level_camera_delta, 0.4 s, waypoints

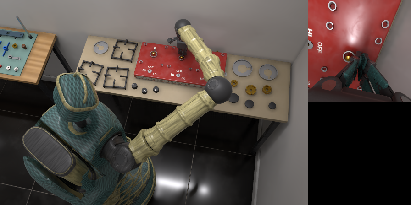R 49 1583 1030, 0 100 0, 21 0 98, 3. Base. Camera 2482, -7 91 41, 100 8 0

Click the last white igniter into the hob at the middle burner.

R500497500500500500519 B500500500
